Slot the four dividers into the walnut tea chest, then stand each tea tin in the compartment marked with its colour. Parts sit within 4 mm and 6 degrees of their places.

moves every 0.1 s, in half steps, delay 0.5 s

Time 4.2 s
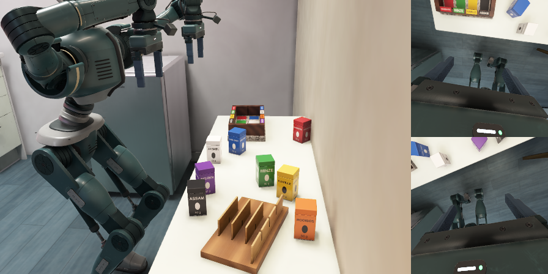C523 R457561498500600500471500404110e402519448 L486564587500600500471500404110e473520660

hold
B501499500
B502496499
B504493498
B506489497
B508485496
B509481494
B511478493
B513475493
B515473493
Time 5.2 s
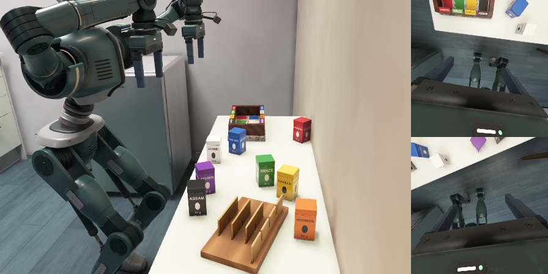C523 R457561496500600500470500404110e402519445 L487564585500600500470500404110e474520656

B516471492
B517468491
B517466490
B518464490
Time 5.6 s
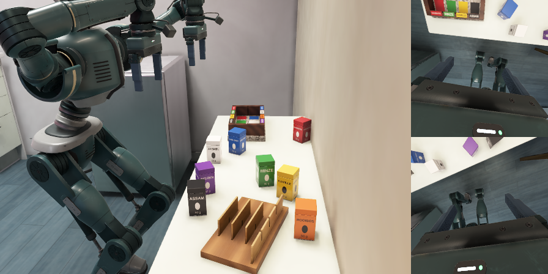C523 R458561485500600500469500405110e402519434 L489564573500600500469500405110e478520644

B519463489
B520462489
B521462489
B521461489
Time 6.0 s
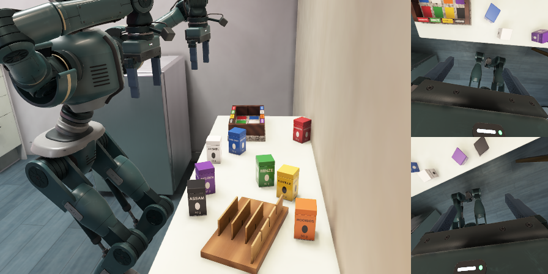C523 R458561468500600500466500406110e401519419 L492564556500600500466500406110e482520626

B520462489
B519462489
B519463490
B519464490
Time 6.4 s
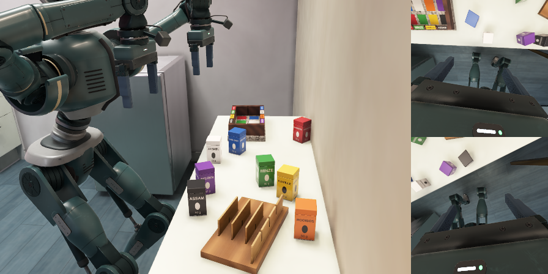C523 R458561445500600500463500407110e399519400 L495564531500600500463500407110e488520605

B518465490
B517467491
B516470492
B515473492
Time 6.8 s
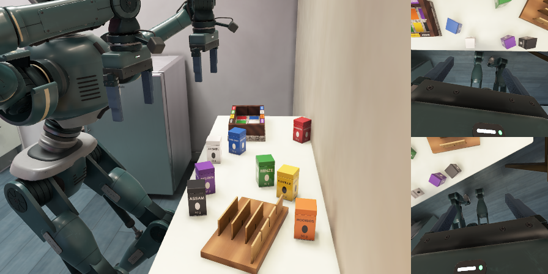C523 R457561424500600500460500408110e397519381 L497564509500600500460500408110e492520583

B513475492
B511478494
B510481495
B508485496
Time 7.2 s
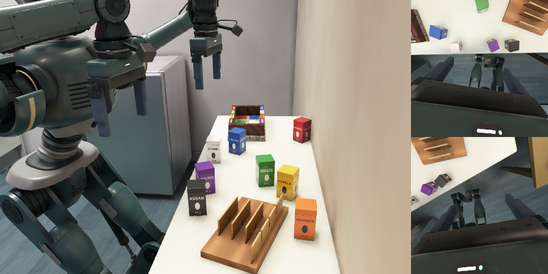C523 R456561406500600500457500410110e394519364 L498564490500600500457500410110e495520564

B506488496
B504492497
B503496499
hold
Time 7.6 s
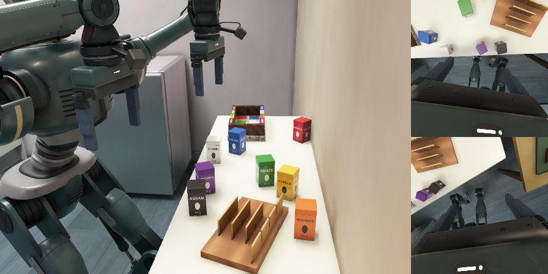C523 R455561394500600500456500410110e392519353 L498564477500600500456500410110e497520551

hold
hold
hold
hold
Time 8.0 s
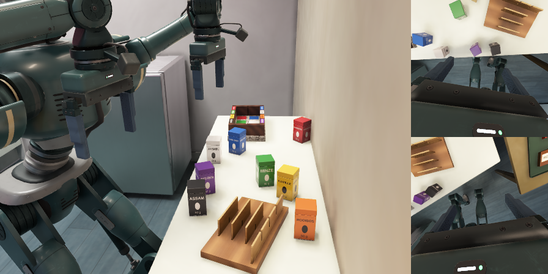C523 R454561389500600500455501411110e392519349 L498564471500600500455500411110e498520546

L508510490500490500460
L516524475500478500460
L530544453500460500460
L540560438500446500460
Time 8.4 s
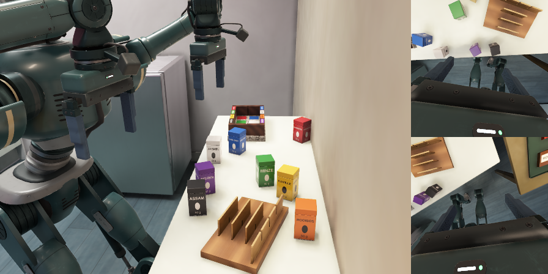C523 R454561389500600500455500411110e392519349 L498564472500600500455500411110e498520546

L544568429500438500460
L546570427500434500460e516510426
L548572426500434498460
L549574426500434498460
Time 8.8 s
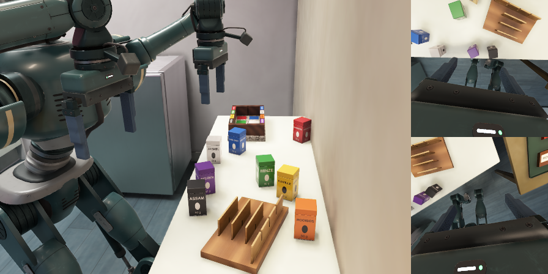C523 R454561389500600500455500411110e392519349 L503571464500600500476500403082e500521541

L548576426498434499467
L548574428498436499500
L546574429500436498500
L546576429500436498500
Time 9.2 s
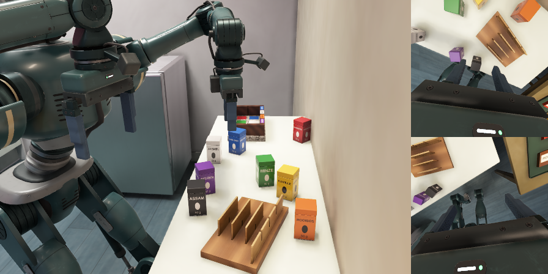C523 R454561389500600500455500411110e392518349 L513586449500600501524501403046e504524525

L545580431498440499500
L540576438498446499500
L528560456500460498500
L516542473500476498500
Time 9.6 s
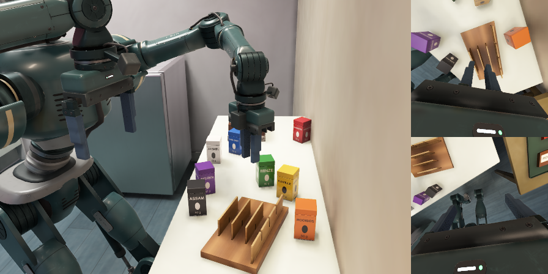C523 R454561389500600500455500411110e392518349 L523601435500600501562501421018e506533507

L507522488
hold
hold
hold
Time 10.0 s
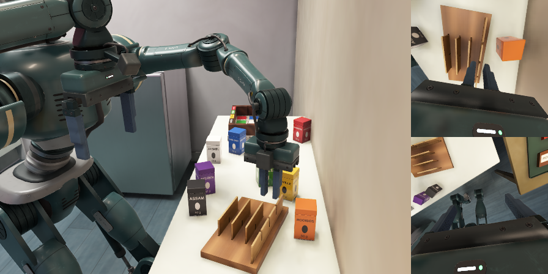C523 R454561389500600500455500411110e392518349 L531616423500600501587501451018e503545490

L494512501
L488526503
L486532503498502500500
L488530501498504500500e501504504
L492532500
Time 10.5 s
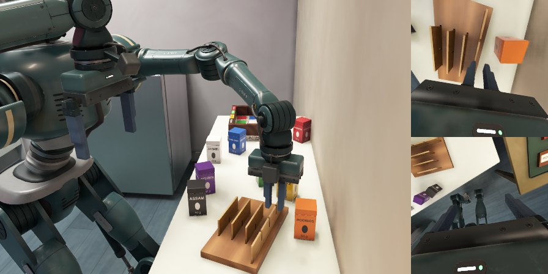C523 R454561389500600500455500411110e392518349 L532619421500600500589500455018e502547488

L496536501
L500538500
L500534500500500500482
L500522500
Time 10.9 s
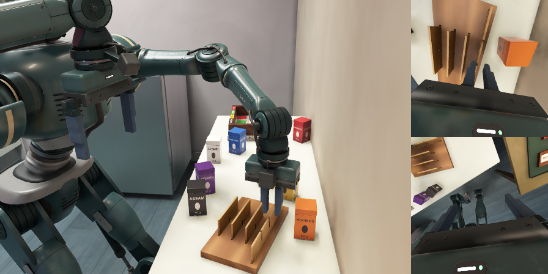C523 R454561389500600500455500411110e392518349 L530624422500600499589499454018e503549489

L500510500
hold
hold
hold
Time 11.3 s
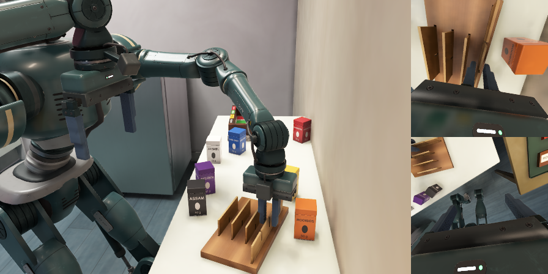C523 R454561389500600500455500411110e392518349 L529632422500600499588500453018e502553487

hold
L500486500
L500466502
L500436510
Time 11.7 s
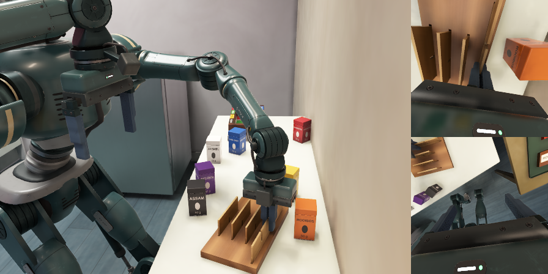C523 R454561389500600500455500411110e392518349 L529634422500600499588499453003e502553487

L501414522500498500500
L503408545500496502500
L503414569500496502500
L504428590500494500500
L505442602500494500500
L504456608502494501500e501460603
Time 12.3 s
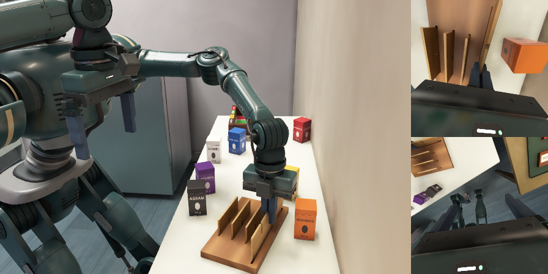C523 R454561389500600500455500411110e392518349 L529624423501600499588499453003e504546492

L505466612502494501500e493468605
L506476614502492501500e490484608
L505482618500492502500e484492609
L505486618500494502500
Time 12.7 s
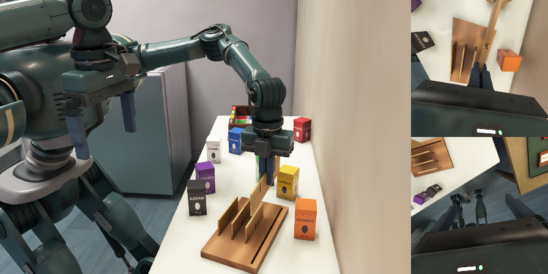C523 R454561389500600500455500411110e392518349 L529605442501600499590499457003e507534512

L504488616502494500500
L505492618502492500500
L505496618500492502500
L505500618500492502500
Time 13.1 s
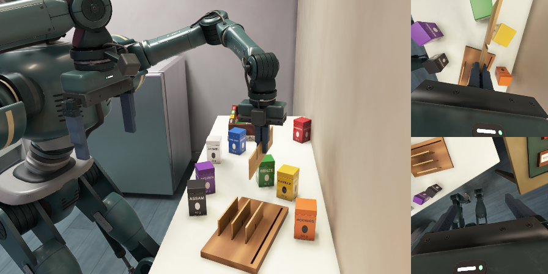C523 R454561389500600500455500411110e392519349 L530599467500600499592499462003e504529536

L504502616502494501500
L504502616502494500500
L505504618502492500500
L505508618502492500500
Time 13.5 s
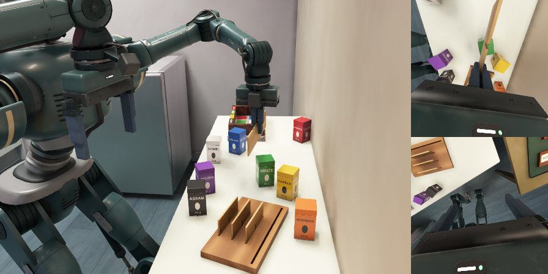C523 R454561389500600500455500411110e392519349 L530597489500600499594499466003e496532559

L506510616500494500500
L506510616500494502500
L505510618502492501500
L504512616502492500500
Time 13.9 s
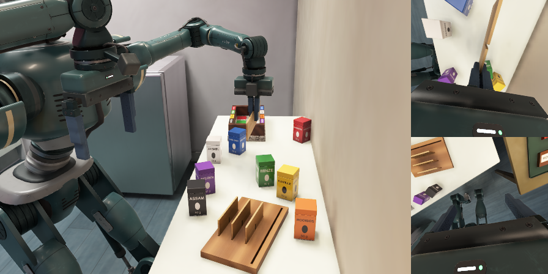C523 R454561389500600500455500411110e392519349 L531598515500600499596499471003e484541577

L504516616502494500500
L504518614502494500500
L504518614500492500500
L504520614500492500500e473526509
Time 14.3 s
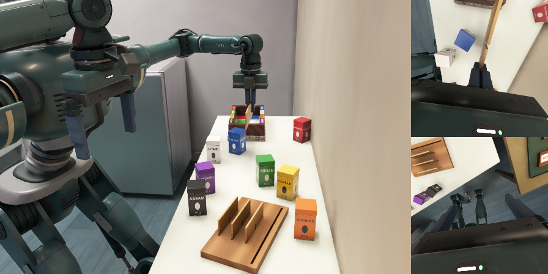C523 R454561389500600500455500411110e392519349 L532600543500600499597500477003e471552587

L504524614502494500500
L505526610502494500500
L505528602502494500500
L504524573502496500500
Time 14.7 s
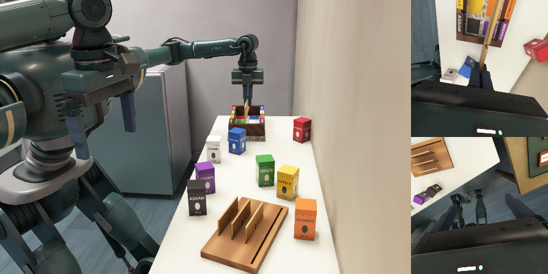C523 R454561389500600500455500411110e392519349 L532604568500600499598500482003e462558592

L502520543502498500500
L502510518
hold
L502500500
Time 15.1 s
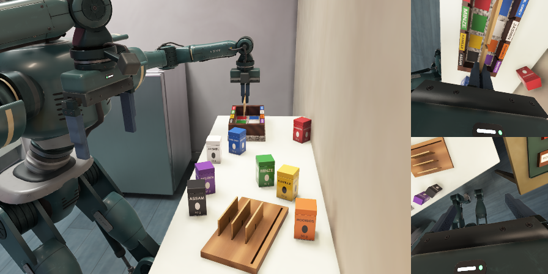C523 R454561389500600500455500411110e392518349 L533610592500600499599500487003e458561593

hold
L502502500
L506508499
L512516497500502500500
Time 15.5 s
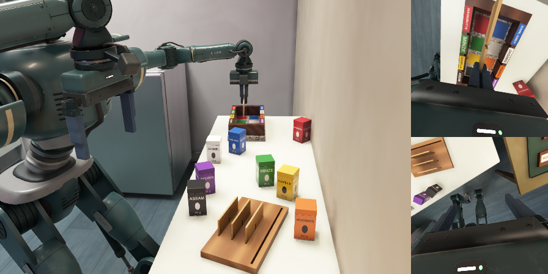C523 R454561389500600500455500411110e392518349 L533612598500600500599500488003e458561593

L514520497500504498500
L514518497
L508516498
L504514499
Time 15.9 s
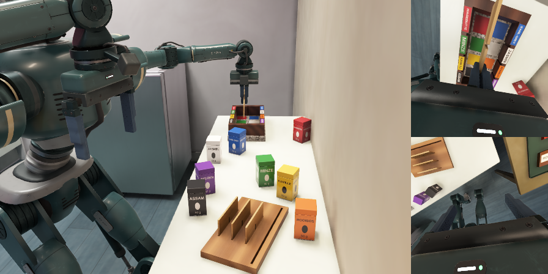C523 R454561389500600500455500411110e392518349 L534613598500600500599500488003e459560592

L500514502
L500512500
L500510500
hold
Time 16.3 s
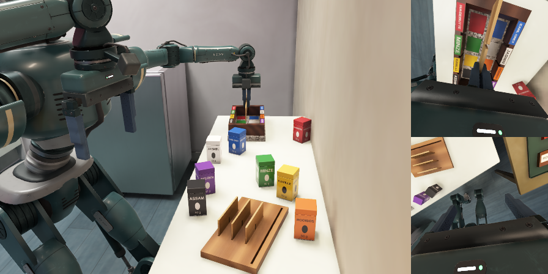C523 R454561389500600500455500411110e392518349 L536617598500600500599500486003e461559592

hold
hold
L500518502
L500532502
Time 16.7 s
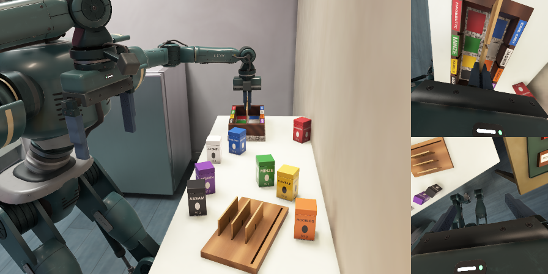C523 R454561389500600500455500411110e392518349 L536619597500600498599499486003e462558592

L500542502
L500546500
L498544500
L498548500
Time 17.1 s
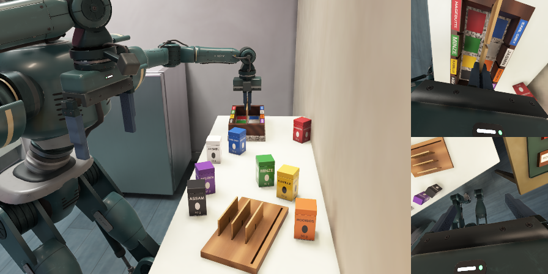C523 R454561389500600500455500411110e392518349 L537620597500600498599499486004e462558591

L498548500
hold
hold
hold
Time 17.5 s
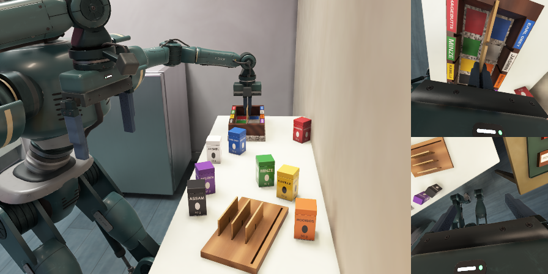C523 R454561389501600500455501411110e392518349 L537625598501600499599499487004e463557591

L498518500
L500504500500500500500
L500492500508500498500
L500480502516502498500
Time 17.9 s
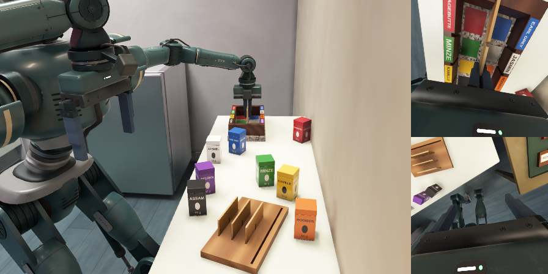C523 R454561389501600501455501411110e392518349 L537627597501600500599499486003e464557591

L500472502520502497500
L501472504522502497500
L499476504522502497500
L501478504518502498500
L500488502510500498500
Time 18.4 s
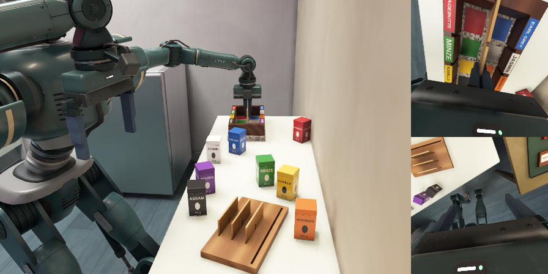C523 R454561389500600500455500411110e392518349 L537626597501600503599499486003e462558592

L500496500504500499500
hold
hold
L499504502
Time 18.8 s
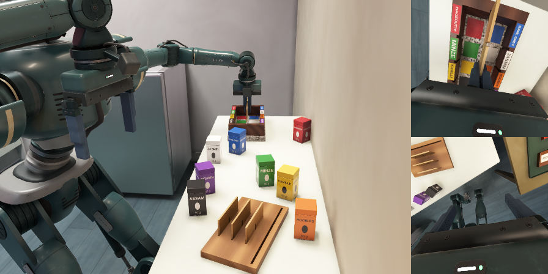C523 R454561389500600500455500411110e392518349 L537620598503598518599499485003e460558592

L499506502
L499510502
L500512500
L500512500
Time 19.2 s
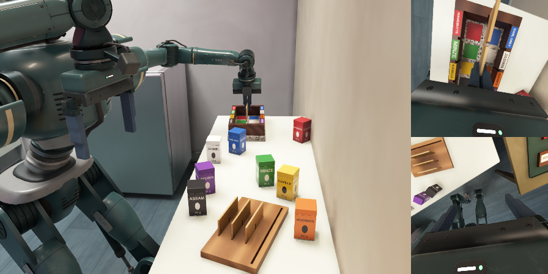C523 R454561389500600500455500411110e392518349 L537619598504598521599499485003e460558592

L500512500
hold
hold
hold
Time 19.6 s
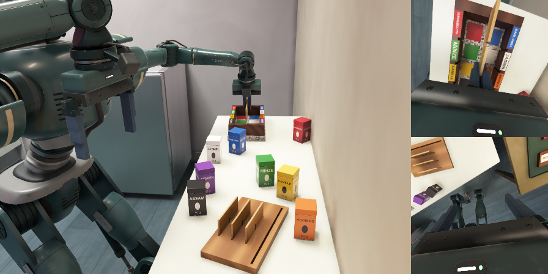C523 R454561389500600500455500411110e392518349 L536621599504598521599499485003e460558592

L500512500
L500524500
L500534502
L500538500
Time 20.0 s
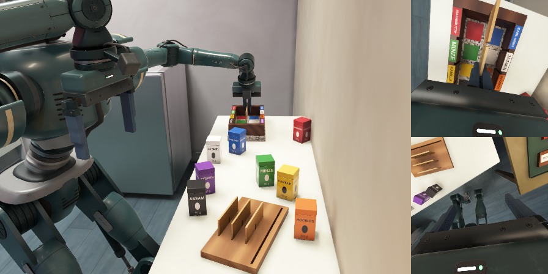C523 R454561389500600500455500411110e392518349 L536623599504598521599499485003e460558592

L500536500
L500530500
L500516500
L500506500
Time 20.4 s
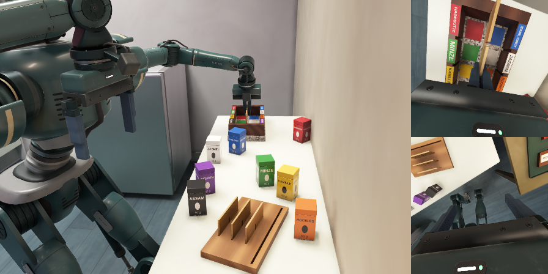C523 R454561389500600500455500411110e392518349 L536627599504598521599499485003e461558592

hold
hold
L500504500500500500515
L500502500
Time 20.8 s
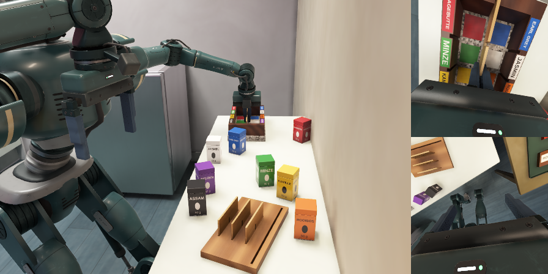C523 R454561389500600500455500411110e392518349 L536633599504598521599499485003e463557591

L500500500
hold
hold
L502500500
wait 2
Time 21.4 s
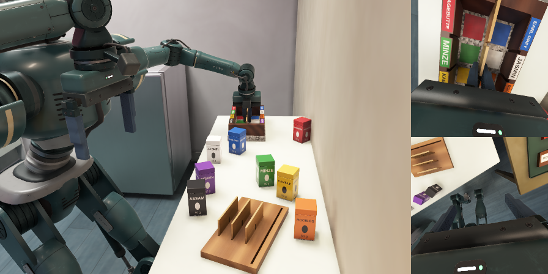C523 R454561389500600500455500411110e392518349 L536633599504598521599499485018e463557591

hold
L500484500
L500464500
L500446498
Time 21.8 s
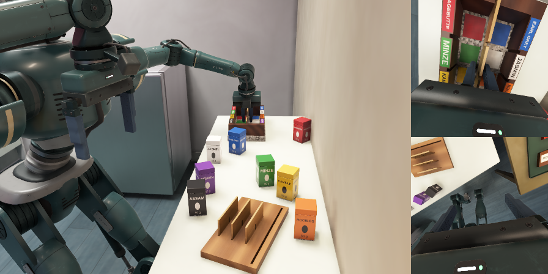C523 R454561389500600500455500411110e392518349 L537633599504598521599499485018e463557591

L498438492
L494448467499502502500
L488464435497504503500
L483478407497506503500
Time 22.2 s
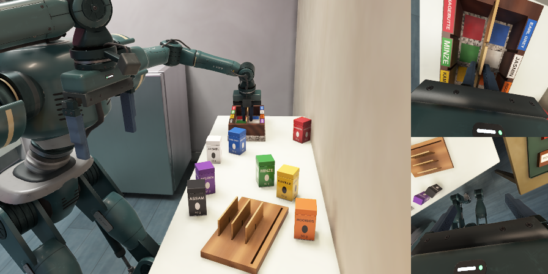C523 R454561389500600500455500411110e392518349 L537627599504598521599499485018e462557592

L480486394497506503500
L480490387497506503500
L479492384494506501500
L479494384494506501500
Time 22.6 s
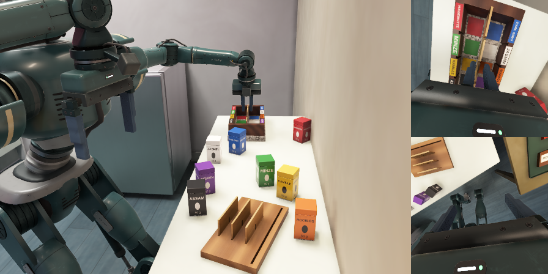C523 R454561389500600500455500411110e392518349 L535617589504598520599500483018e460557593

L480496386495506503500
L479498384495508503500
L478500386494508501500
L478500386494506501500
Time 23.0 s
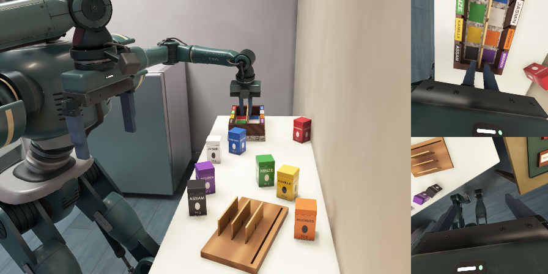C523 R454561389500600500455500411110e392518349 L531615564504598517598500478018e462556591

L480500386495506503500e557474455
L479502384495508503500
L480500386494508501500
L478504386494506501500
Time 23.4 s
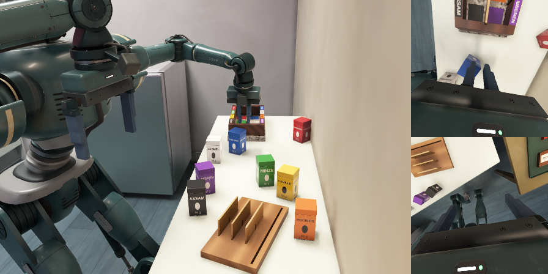C523 R454561389500600500455500411110e392518349 L527614542503599514596501473018e472552587

L480502386494506501500
L479504384496508501500e560482417
L480504386494508501500e554480410
L480504386494506501500
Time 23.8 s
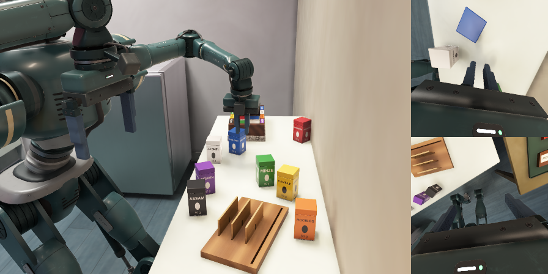C523 R454561389500600500455500411110e392518349 L522615517502599511595502468018e486547576

L478506386494506501500
L477508384494508501500
L478508386494508501500
L480508386494506500500e520502398
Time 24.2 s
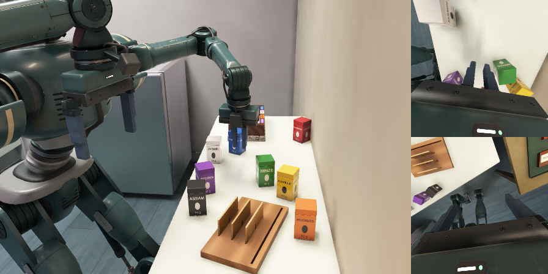C523 R454561389500600500455500411110e392518349 L517615489501600507593502463018e499543558

L480510387494506500500e512502400
L479514390494506501500
L479516400496506501500
L486516427496506499500
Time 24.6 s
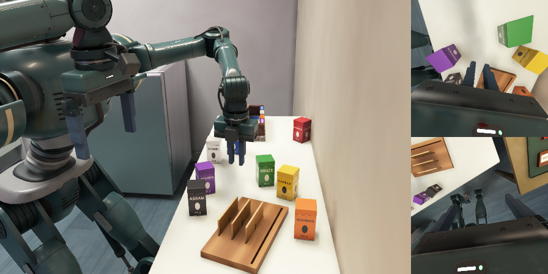C523 R454561389500600500455500411110e392518349 L513617464500600504591501458018e507543537

L491516457
L498510482
hold
hold
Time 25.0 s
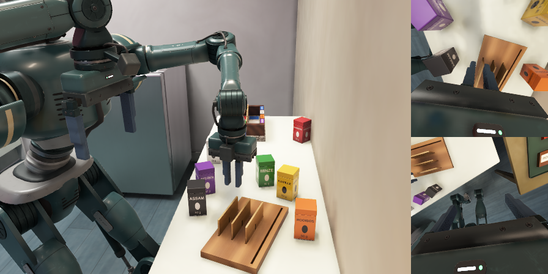C523 R454561389500600500455500411110e392518349 L509620443500600501589501455018e509545515

hold
hold
hold
L502500501
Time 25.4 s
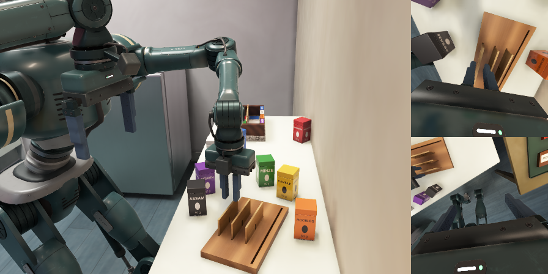C523 R454561389500600500455500411110e392518349 L508622437500600500588500453018e508547510

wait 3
L498512500
L498526500
L498540500500500502500
L500546500
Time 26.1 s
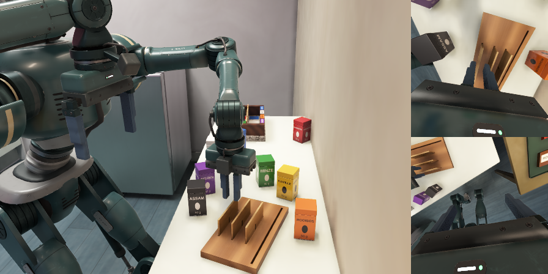C523 R454561389500600500455500411110e392518349 L508622438500600500588500453018e508547510

L500540500
L500532500500500500482
L500518498
L500508500
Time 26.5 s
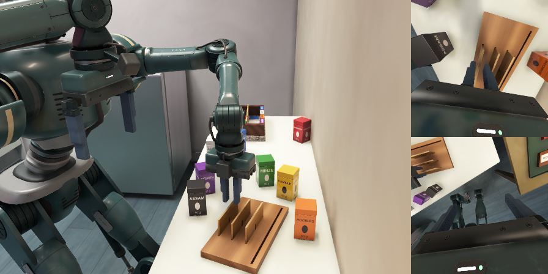C523 R454561389500600500455500411110e392518349 L508628438499600500588500453018e508550509

hold
hold
hold
hold
